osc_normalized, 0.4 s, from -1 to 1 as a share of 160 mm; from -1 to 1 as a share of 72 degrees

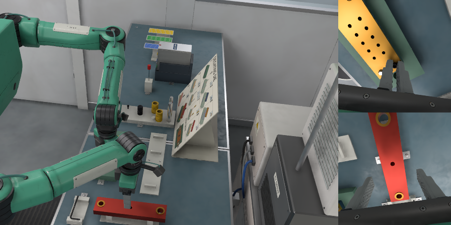R 643 -270 135, 0 -1 -100, 0 -100 1, 78. L 525 -58 65, 0 1 -100, 75 -66 -1, 8. Base. Camera 766 -979 1070, -2 77 -63, 99 9 7

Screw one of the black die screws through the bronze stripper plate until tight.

[0.000, 0.000, 0.000, 0.000, 0.000, 0.000, -0.42, -0.003, 0.000, 0.001, 0.001, 0.001, -0.346, 1.00, 0.000, 0.000, 0.000]
